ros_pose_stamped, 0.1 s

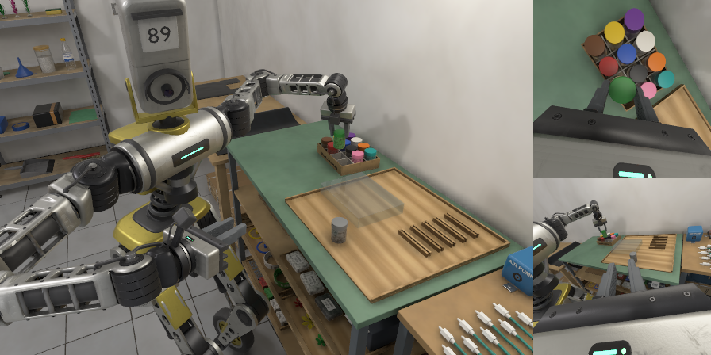R 370 -134 268, 0 98 -17, 100 0 0, 21. L 194 610 136, -6 34 -94, 98 19 0, 43. Base. Camera 777 -518 705, -55 66 -51, 79 62 -5
right_pose: {position: {x: 0.3703, y: -0.1338, z: 0.2682}, orientation: {x: -0.542, y: -0.541, z: -0.455, w: 0.455}}
right_gripper: {position: 0.0209}
left_pose: {position: {x: 0.1937, y: 0.6095, z: 0.1360}, orientation: {x: -0.627, y: -0.759, z: -0.112, w: 0.135}}
left_gripper: {position: 0.0429}
base: {forward: 0.0000, left: 0.0000, turn_left: 0.000}

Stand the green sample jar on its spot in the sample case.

right_pose: {position: {x: 0.3703, y: -0.1340, z: 0.2682}, orientation: {x: -0.542, y: -0.541, z: -0.455, w: 0.454}}
left_pose: {position: {x: 0.1937, y: 0.6095, z: 0.1250}, orientation: {x: -0.627, y: -0.759, z: -0.112, w: 0.135}}
left_gripper: {position: 0.0378}
